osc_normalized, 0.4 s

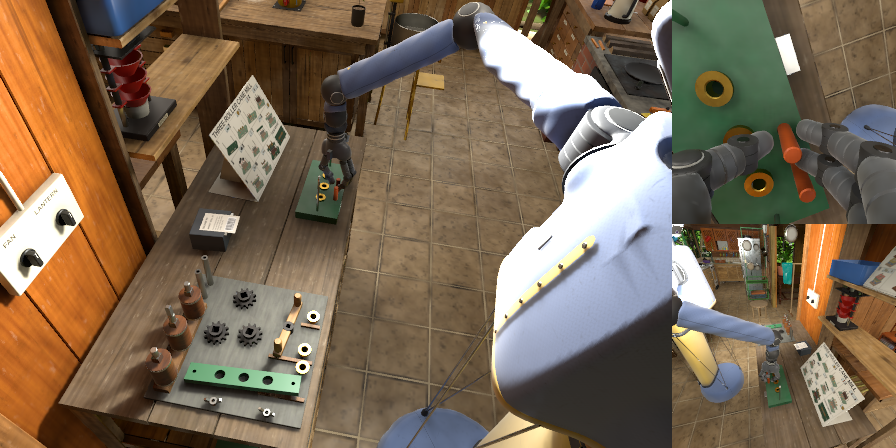R 688 -600 79, -11 5 -99, -96 25 12, 20, tips 0 -22 176, 15 21 178, -15 21 178. Base. Camera 396 560 1116, 16 -67 -73, -95 -31 7

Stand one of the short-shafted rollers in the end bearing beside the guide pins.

[0.028, 0.093, 0.458, -0.007, -0.010, 0.001, 0.73, 0.000, 0.000, 0.000, 0.000, 0.000, 0.000, 0.000, 0.000, 0.000, 0.000, 0.000, 0.000]
